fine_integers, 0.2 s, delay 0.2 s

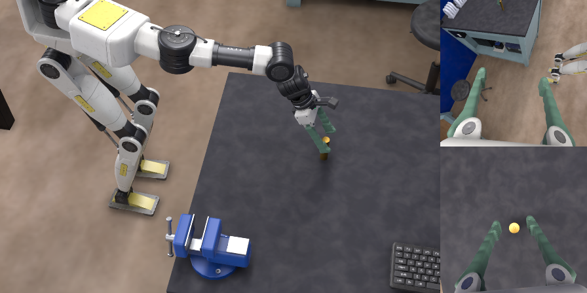R 860 -368 994, 46 -4 -89, -9 -100 0, 62. L 327 448 1317, 38 -56 -73, -92 -20 -33, 124. Camera 887 -1603 2518, -17 59 -79, 98 21 -6
85956,-36791,99407,30328,-1439,7347,6165,32695,44824,131742,20493,-18734,10643,12400

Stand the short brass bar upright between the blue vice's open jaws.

86082,-36778,99396,30277,-1427,7367,2164,32709,44805,131748,20490,-18735,10645,12400
